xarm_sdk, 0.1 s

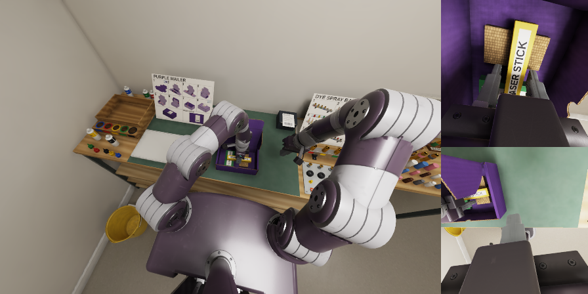R 417 -214 1065, 14 21 -97, 5 -98 -20, 0. L 442 -15 891, -2 0 -100, -100 -5 2, 41. Base. Camera 11 12 1687, 52 10 -85, 19 -98 0
right.set_servo_cartesian([416.6, -213.8, 1065.3, -168.3, -8.4, 1.4])
right.set_gripper_position(0)
left.set_servo_cartesian([442.2, -15.3, 890.5, 178.7, 0.3, -87.1])
left.set_gripper_position(373)
base.move(0.0, 0.0, 0.0)

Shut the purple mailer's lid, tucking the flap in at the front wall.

right.set_servo_cartesian([422.3, -209.1, 1079.0, -168.1, -9.3, 1.1])
left.set_servo_cartesian([435.1, -6.9, 945.6, 178.8, 0.2, -87.1])
base.move(0.1, 0.1, 0.0)
